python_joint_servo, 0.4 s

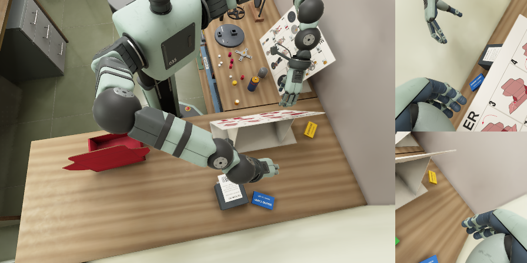R joints 126 22 40 80 16 -33 -68, 600 -90 1122, 0 0 -100, 52 85 0, 81, tips 13 -13 102, 17 91 104, 3 91 104, -11 92 101. L joints 125 57 68 113 51 -12 -75, 487 185 1129, 1 0 -100, -66 75 -1, 50, tips 13 -8 104, 18 -71 105, 3 -71 105, -11 -71 102. Torso joints 825. Base. Camera 551 -314 1754, -26 26 -93, 68 73 2
right.servo_j([2.200, 0.379, 0.697, 1.390, 0.273, -0.574, -1.184])
right.gripper.move(0.081)
right.move_thumb(0.013, -0.013, 0.102)
right.move_index(0.017, 0.091, 0.104)
right.move_middle(0.003, 0.091, 0.104)
right.move_ring(-0.011, 0.092, 0.101)
left.servo_j([2.174, 1.003, 1.179, 1.979, 0.894, -0.218, -1.315])
left.gripper.move(0.050)
left.move_thumb(0.013, -0.008, 0.104)
left.move_index(0.018, -0.071, 0.105)
left.move_middle(0.003, -0.071, 0.105)
left.move_ring(-0.011, -0.071, 0.102)
torso.move(0.825)
base.move(0.000, 0.000, 0.000)

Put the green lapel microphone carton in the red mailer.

right.servo_j([2.087, 0.323, 0.698, 1.374, 0.226, -0.473, -1.177])
right.move_thumb(0.013, -0.012, 0.102)
right.move_index(0.017, 0.091, 0.103)
right.move_middle(0.003, 0.092, 0.105)
right.move_ring(-0.011, 0.091, 0.101)
left.servo_j([2.172, 1.001, 1.179, 1.975, 0.893, -0.219, -1.317])
left.move_thumb(0.013, -0.009, 0.104)
